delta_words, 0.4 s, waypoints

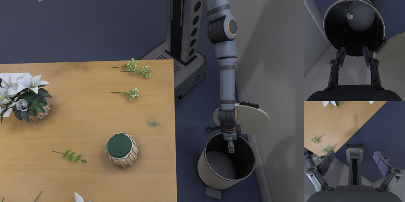R -378 300 579, 0 100 0, -68 0 73, 106. L 298 922 304, 25 94 -21, 13 18 97, 51. Camera 1354, -7 85 52, 100 8 0

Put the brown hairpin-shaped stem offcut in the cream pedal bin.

R right 0 tipaway 0 L left 16 up 77 near 5 tipaway 7 cw 1 tipleft 8 open 26
